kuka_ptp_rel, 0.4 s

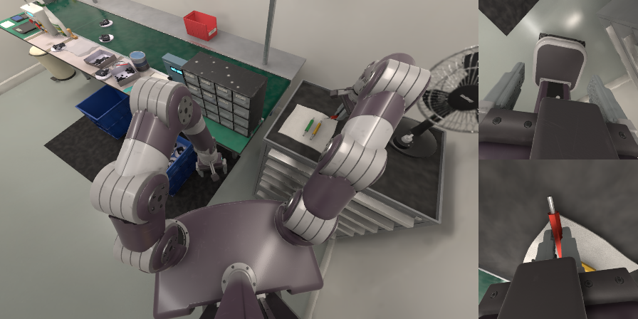R joints 41 37 16 70 4 50 47, 462 -522 353, 14 -5 -99, -99 0 -14, 13. L joints -25 28 30 111 0 11 25, 346 55 208, 0 0 -100, 0 -100 0, 94. Torso joints 737. Base. Camera 7 -12 930, 47 -7 -88, -15 -99 0

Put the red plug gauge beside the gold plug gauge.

R: PTP_REL {A1 -2.71, A2 -6.72, A3 3.21, A4 8.19, A5 -1.54, A6 -0.63, A7 -21.58}
R: GRIP(0.4)
L: PTP_REL {A1 -0.02, A2 0.03, A3 -0.01, A4 -0.04, A5 -0.03, A6 0.03, A7 0.05}
